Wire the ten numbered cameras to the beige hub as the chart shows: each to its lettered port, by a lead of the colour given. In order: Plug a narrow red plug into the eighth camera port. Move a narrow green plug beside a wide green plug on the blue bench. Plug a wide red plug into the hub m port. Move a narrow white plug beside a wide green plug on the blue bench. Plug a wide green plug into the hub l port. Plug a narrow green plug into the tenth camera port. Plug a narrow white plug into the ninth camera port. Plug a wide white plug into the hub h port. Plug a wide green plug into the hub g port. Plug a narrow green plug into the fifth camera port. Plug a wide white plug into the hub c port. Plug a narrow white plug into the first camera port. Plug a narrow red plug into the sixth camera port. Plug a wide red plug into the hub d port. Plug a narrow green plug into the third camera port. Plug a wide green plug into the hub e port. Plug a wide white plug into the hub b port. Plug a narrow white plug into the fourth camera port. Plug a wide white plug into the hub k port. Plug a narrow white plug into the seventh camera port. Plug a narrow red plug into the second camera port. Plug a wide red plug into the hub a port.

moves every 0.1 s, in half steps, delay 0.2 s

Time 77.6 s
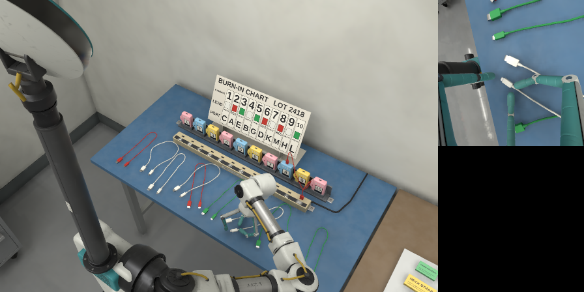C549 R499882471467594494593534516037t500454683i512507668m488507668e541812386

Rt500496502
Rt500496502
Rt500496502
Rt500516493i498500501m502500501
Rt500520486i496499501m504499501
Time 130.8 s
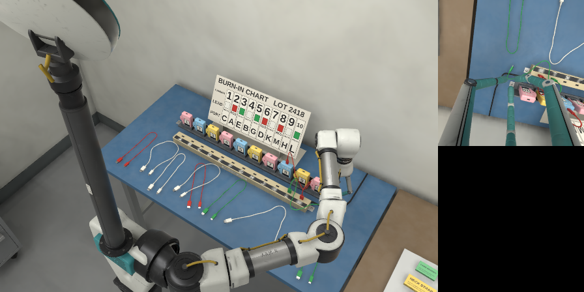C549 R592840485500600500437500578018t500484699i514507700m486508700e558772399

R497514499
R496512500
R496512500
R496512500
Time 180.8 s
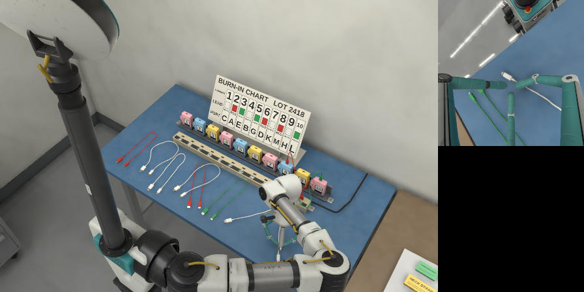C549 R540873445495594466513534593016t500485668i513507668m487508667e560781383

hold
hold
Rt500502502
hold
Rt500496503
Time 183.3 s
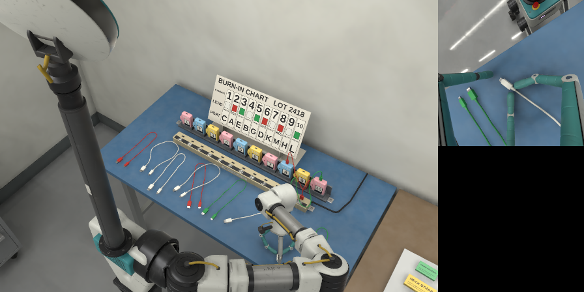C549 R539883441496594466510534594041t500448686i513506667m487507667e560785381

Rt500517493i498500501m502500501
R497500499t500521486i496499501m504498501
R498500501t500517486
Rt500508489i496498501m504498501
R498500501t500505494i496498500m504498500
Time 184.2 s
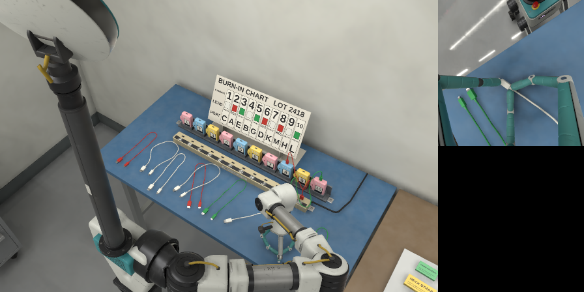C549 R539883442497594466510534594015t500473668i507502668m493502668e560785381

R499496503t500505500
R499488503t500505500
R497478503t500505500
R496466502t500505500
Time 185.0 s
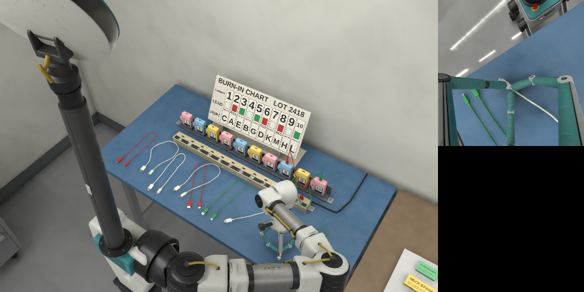C549 R539876443496594466509534594007t500487668i507504668m492504668e560782381

R499466512t500505500
R499482507t500505500
Rt500505500
Rt500501499i498499499m502499499
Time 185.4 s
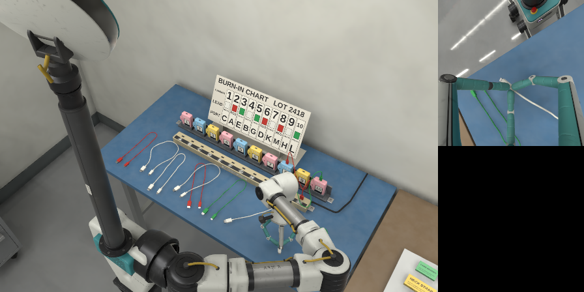C549 R539870445496594466510534594003t500493668i507504668m492504668e560780382

Rt500502497i495497497m505497497
Rt500505495i491495494m509495494
Rt500506496i490495494m510495494
Rt500506497
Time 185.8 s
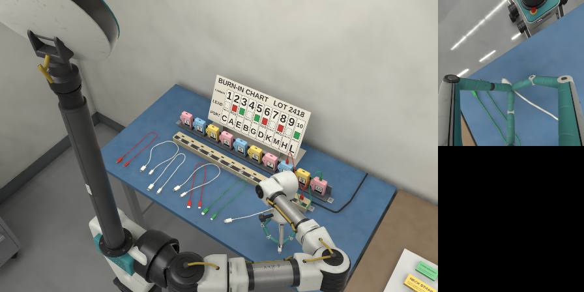C549 R539870445496594466510534593001t500495665i507503667m493503667e560780382

R499494503502500499500
R505468515513506494500i490495494
R512440532526510491500m510495494e503472462
R518426547536514488500
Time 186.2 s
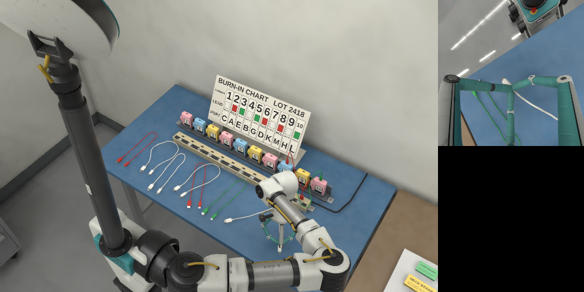C549 R539869446497594467510534594000t500497665i507503667m493503667e560779382

R521430558538516488500
R523440568538516488500
R527446577538516488500
R528452579537516486500
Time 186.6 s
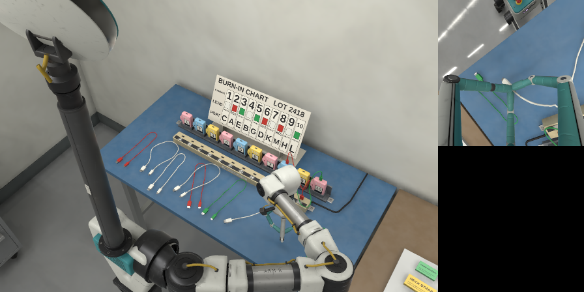C549 R543858456501599487520512597000t500497665i507503667m493503667e560775376

R528456579537516486500
R528462584538516488500e500498500
R529466586538516488500
R530468587538516488500
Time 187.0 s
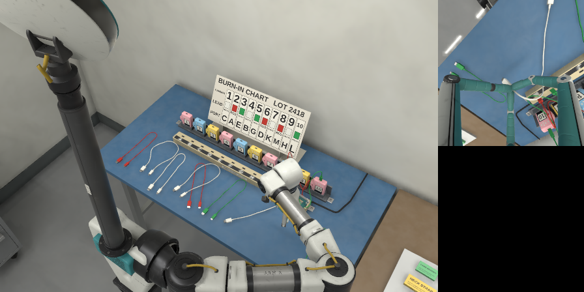C549 R550849474510599512531485594000t500497665i507503667m493503667e560774375

R530472587540516487500
R530476587540516487500
R531480587539516485500
R532484588539516485500e498524516
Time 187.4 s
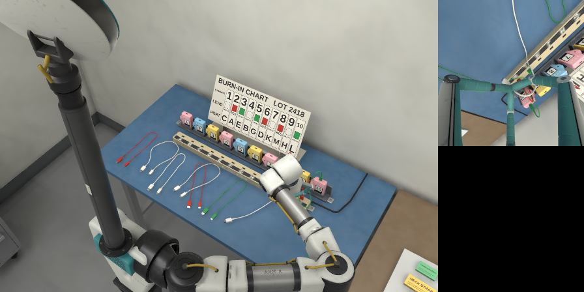C549 R557844491520592533538462584000t500497665i507503667m493503667e560776377

R532488588537516486500
R532494588538516488500
R534502588538516488500
R537514589534514487500
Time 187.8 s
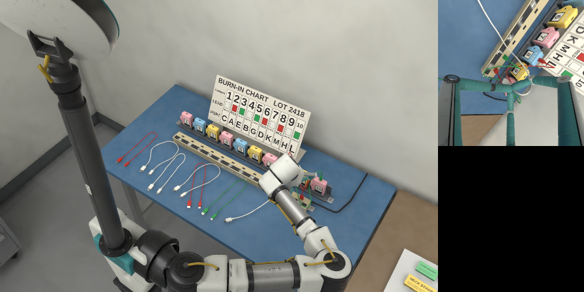C549 R563841506530582548541443571000t500497665i507503667m493503667e560781383

R537526584528510490500
R531536565518506492500e489538535
R520540541
R511526519
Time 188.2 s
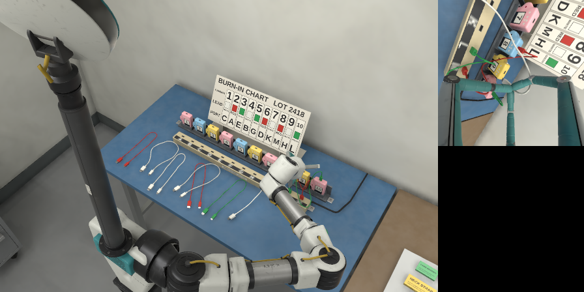C549 R570844523539570560543429556000t500497665i507503667m493503667e558789390

hold
hold
hold
R498504501499504503500
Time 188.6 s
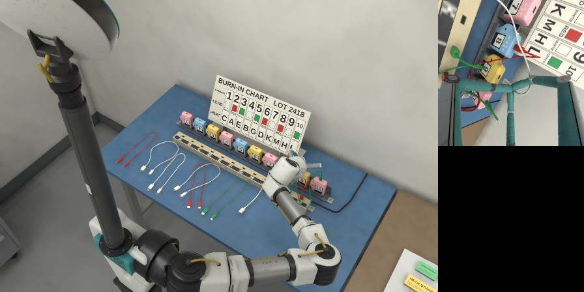C549 R573848527540568561542427554000t500497665i507503667m493503667e557791392

R498508501497508503500
R498510501497508503500
R496508502
hold
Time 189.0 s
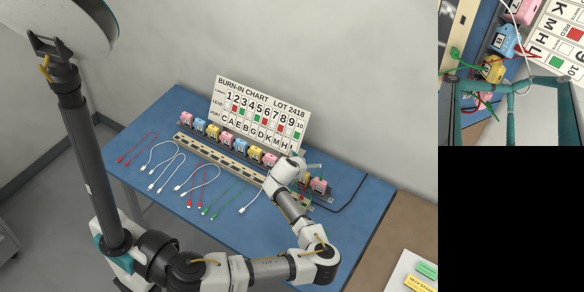C549 R573850527541569560545428553000t500497665i507503667m493503667e557792394

hold
hold
hold
R499496498
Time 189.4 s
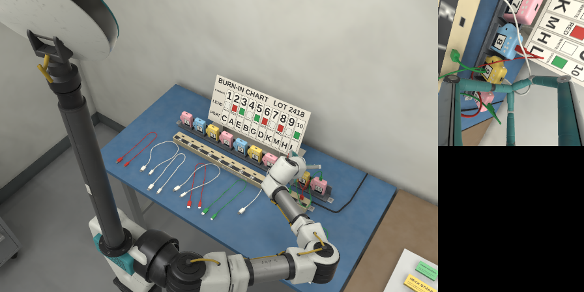C549 R573851527541569559545428553000t500497665i507503667m493503667e557792394

R499494498
R498494496499500498500
R496494495
hold
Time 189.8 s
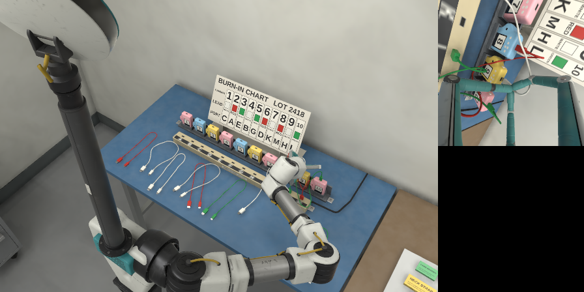C549 R573850527541570559546428553000t500497665i507503667m493503667e557792394

hold
R497502499
R497506499
R497506499
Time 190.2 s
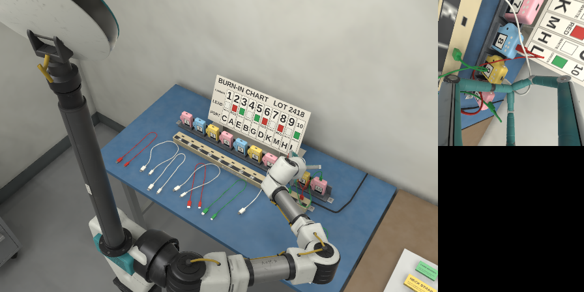C549 R573850526542569559545428553000t500497665i507503667m493503667e557792394

R496504500
hold
hold
R497504499
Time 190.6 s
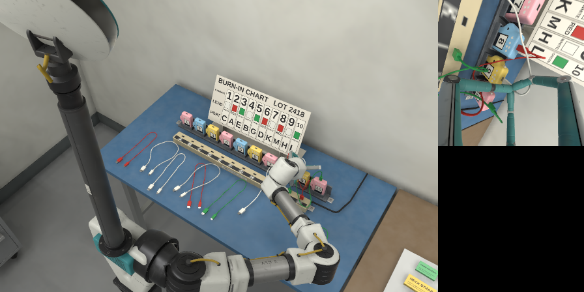C549 R573851526542569559545428553000t500497664i507503667m493504667e557792394

hold
hold
R497510499
R497516499
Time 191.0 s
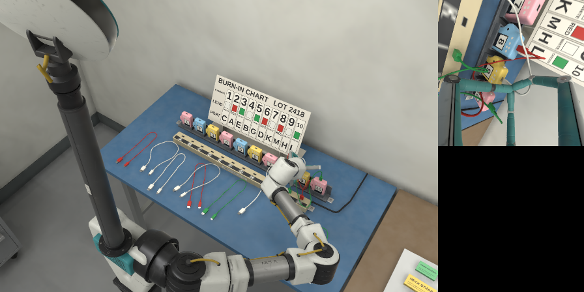C549 R573851526542569559545428553000t500497664i507504667m493504667e557792394

R497520497
R498524496
R498528496
R500530496
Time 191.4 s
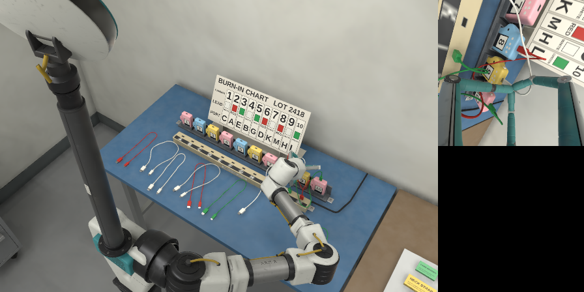C549 R573852526542569559545428553000t500498664i507505667m493505667e556793394

R500530496
hold
hold
hold
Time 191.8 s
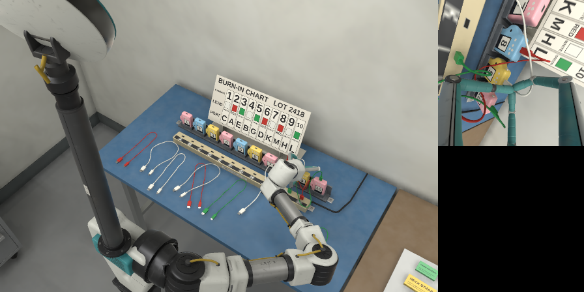C549 R573853526542569559545428553000t500499663i507506667m493506666e556794394

hold
hold
hold
hold
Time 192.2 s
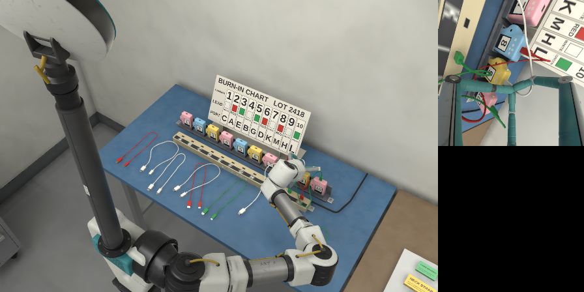C549 R573853526542569559545428553000t500499663i507506667m493506666e556794394

hold
hold
hold
hold
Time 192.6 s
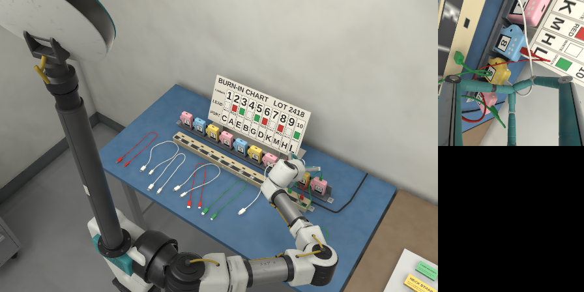C549 R573853526542569559545428553000t500499663i507506667m493506666e556794394

hold
hold
hold
R499508498
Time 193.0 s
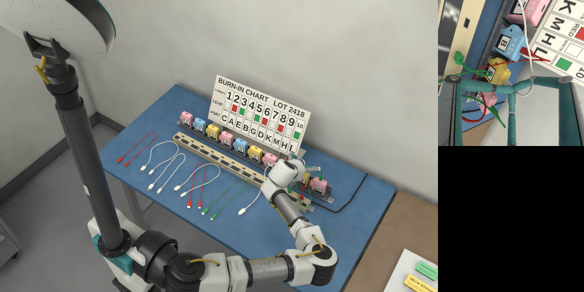C549 R573853526542569559545428553000t500499663i507506667m493506666e556794394

R499498498t500498501i493495497m506494497
R500496500t500492503i500499499m499498500
R497496499t500488504i505502501m495501501
R497496497t500489503i506503501m494503501
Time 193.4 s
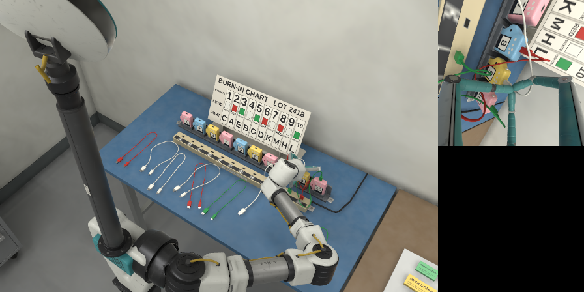C549 R573853526542570559545428553001t500496664i507504667m493504666e556794394

R494494496i505503501m494503501
R491486489i502501500m498501500e503492492
R483476481e506484484
R475458467m501500500
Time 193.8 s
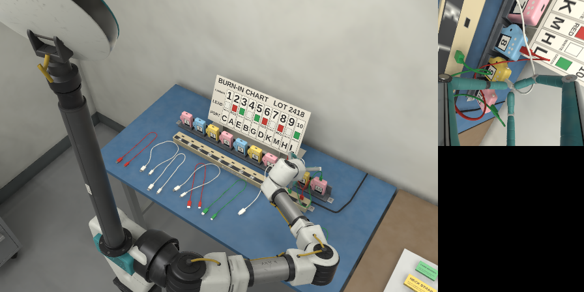C549 R573852525542569559545428553017t500485667i513507667m487507667e557793393

R463446455498500501500
R454450444489504509500
R440464439477506521500
R432480440469506529500e505456502
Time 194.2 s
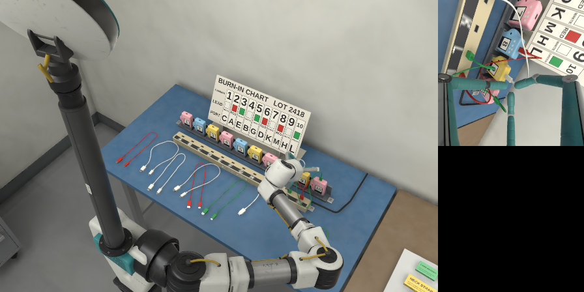C549 R567844518541571557546430554016t500485667i513507667m488507667e558789388

R424488446465506531500e504456514
R420494452465506531500
R416500458465506531500
R415506465465506531500
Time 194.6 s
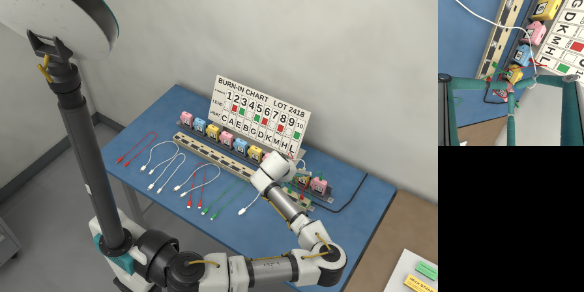C549 R554843507529586541559450563016t500485667i513507667m488507667e559782390

R413510471465506531500
R413518477464506531500
R413524481465506531500e486492558
R417532486465506531500
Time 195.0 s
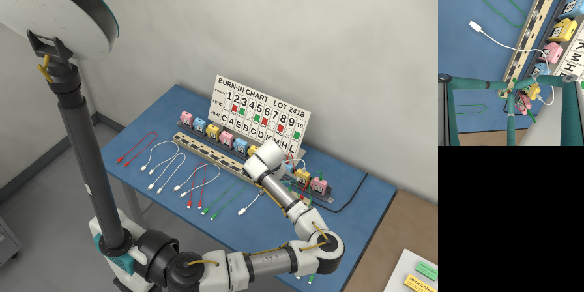C549 R538846500513597521569476569016t500485667i513507667m488507667e558779398

R421538489465506531500
R425548494466506532500
R430558496468506532500
R442566497467506530500
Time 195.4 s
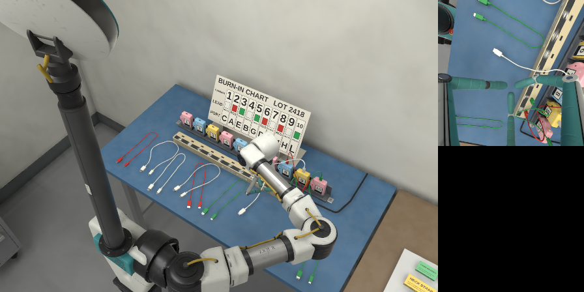C549 R521855496492600497573508567016t500485667i513507667m488507667e554780409

R454572499469506529500
R470572500475506522500
R480566500483504516500
R491542500
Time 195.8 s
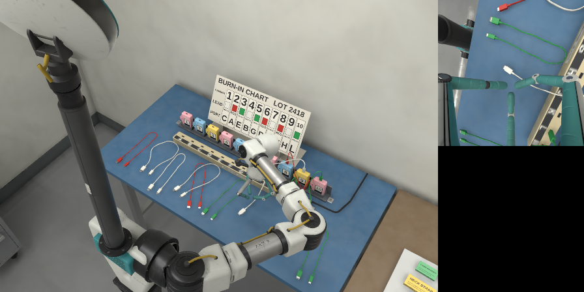C549 R512867495475595480572532561016t500485667i513507667m488507667e549788419

hold
R497504499500500500500
hold
hold
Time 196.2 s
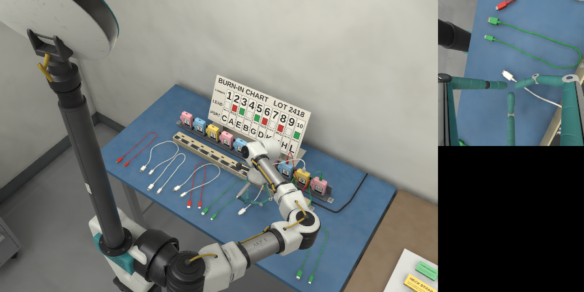C549 R512871495473594478572535560016t500485667i513507667m488507667e547791420

hold
Rt500502502
hold
Rt500497503
Rt500492503
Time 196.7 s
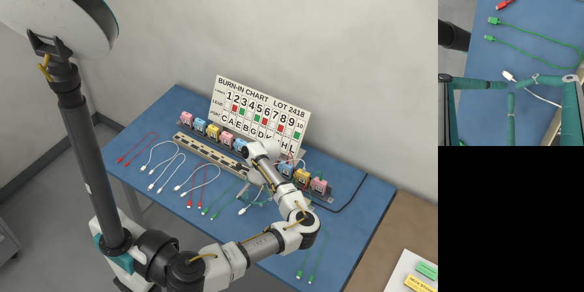C549 R512871495473594478572535560015t500487669i513507667m488507667e547791421

Rt500492503
Rt500492503
Rt500492503
Rt500492503
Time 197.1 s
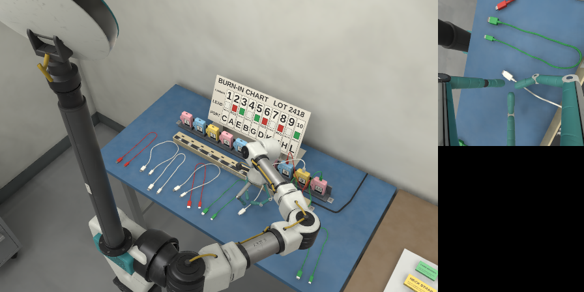C549 R512871495473594478572535560022t500476673i513507667m488507667e547791421

Rt500491503
Rt500492502
Rt500493502
Rt500495502
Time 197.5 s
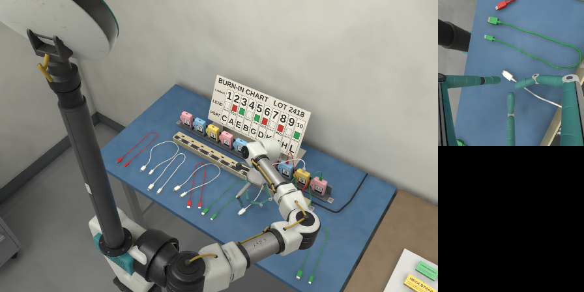C549 R512871495473594478572535560030t500465677i513507667m488507667e547791421

Rt500496502
R495502498t500497502
R483530492499502498500t500497502
R472560486t500497502e496526495
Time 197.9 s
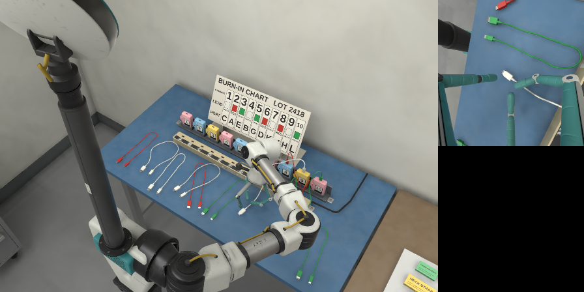C549 R511872495473594478572535560033t500460679i513507667m488507667e547791421

R474562485501502497500t500497502
R483542492t500497502
Rt500496502
Rt500496502
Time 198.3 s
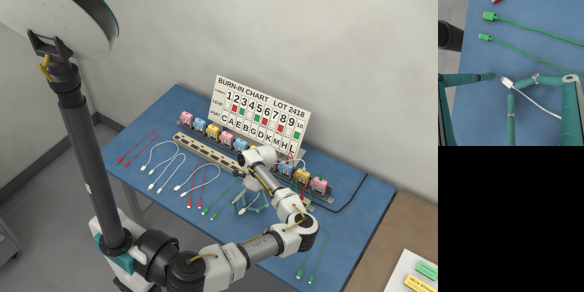C549 R508881493474594478573534559036t500456682i513507667m488507667e547795420

Rt500496502
Rt500496502
Rt500496502
Rt500516492i498499500m502499500
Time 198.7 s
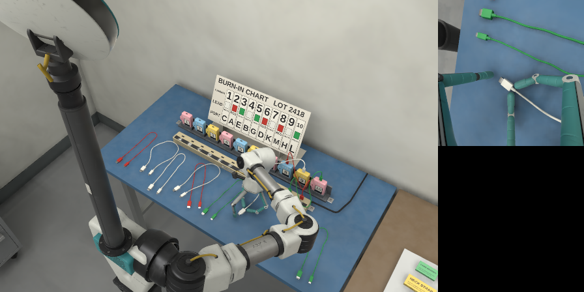C549 R508882493474594479573534559040t500450685i513507667m488507667e547796420

R498498501t500519486i496498500m504497500
R500500500t500516486i496498500
R501500502t500507490i496498500m504497500
Rt500505495i496498500m504498500
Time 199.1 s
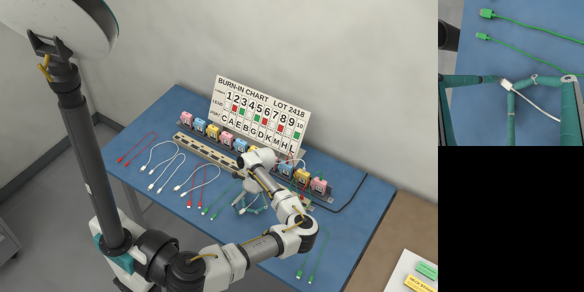C549 R508882493474594479573534559023t500468672i510505667m491505667e547796420

Rt500504498i496498500m504498500
R498498501t500505500i500501500m500501500
R501498502t500505500i500501499
Rt500505500m500501499
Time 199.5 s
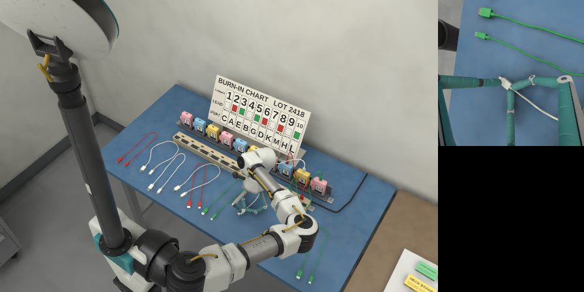C549 R508882493474594479573534559015t500475667i508504668m493504668e546796420

R500494500t500505500
R498488501t500505500
R498476501t500505500
R499466503t500505500
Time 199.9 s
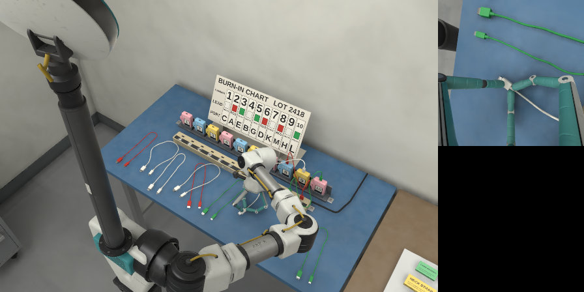C549 R509882493474594479573534559012t500481667i508505667m493504667e546796420

R502456504t500505500
R504450505t500505500
R508448508t500505500
R510450509t500505500
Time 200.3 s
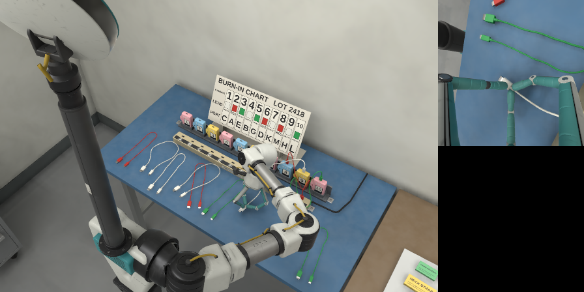C549 R510874494474594479573534559007t500488667i508505667m493504667e547793420

R508464508t500505500
Rt500505500
Rt500505500
Rt500501499i498498499m503498499
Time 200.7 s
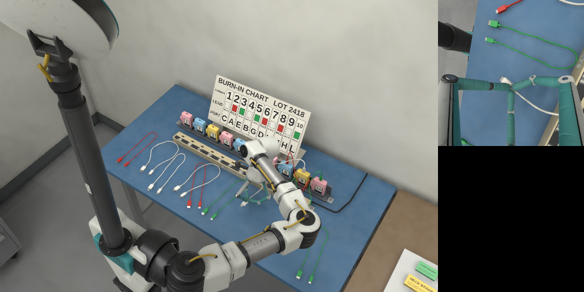C549 R511869495474594479573534559003t500494667i508505667m492504668e548790421

Rt500502497i494496497m506496497
Rt500505495i491494494m510494494
Rt500507496i490495494m510495494
Rt500505497
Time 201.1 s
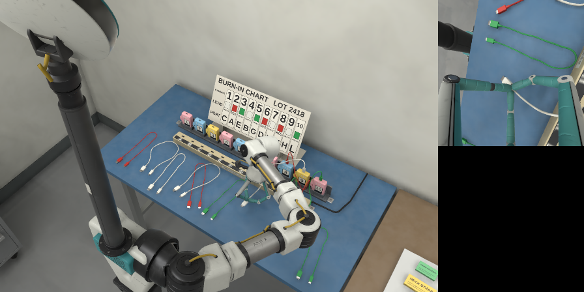C549 R511869495474594479573534559000t500497664i508503667m493503667e548790421

R498496501501500497500
R502480510510496489500
R505464522520494480500
R506452533527492473500e511468486
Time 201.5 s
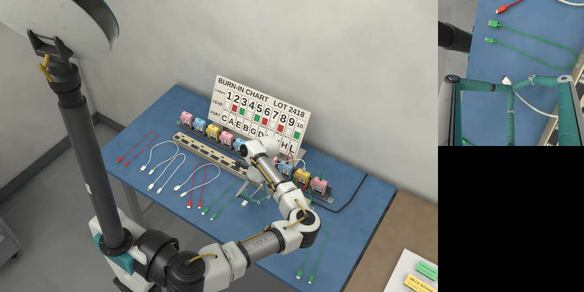C549 R512867496477596481573529561000t500497664i508503667m493503667e548789420

R503454538531490471500e509468492
R503458542531490471500
R503462547531490471500
R502466549531490471500
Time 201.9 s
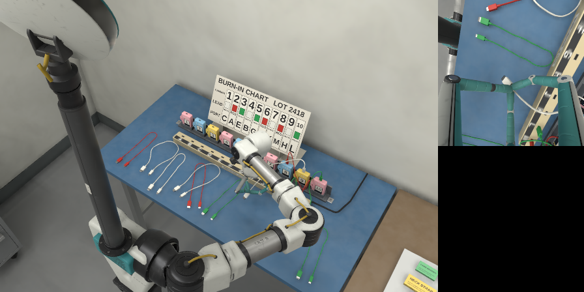C549 R514861503493600497573507568000t500497664i508503667m493503667e549784419

R501470552531490471500
R503474556533490470500
R506480559533490470500
R506488559533490470500
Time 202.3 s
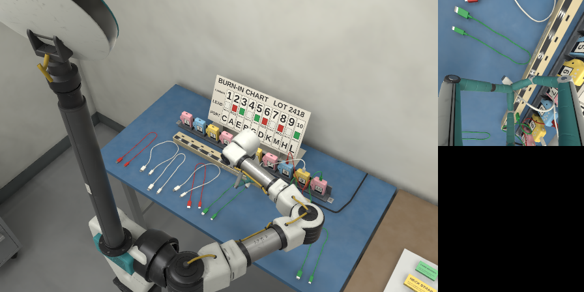C549 R516855514510598516568481571000t500497664i508503667m493503667e549782420

R508498558531492471500e493510510
R510508557531492471500
R515516554531490471500
R515528548531490471500
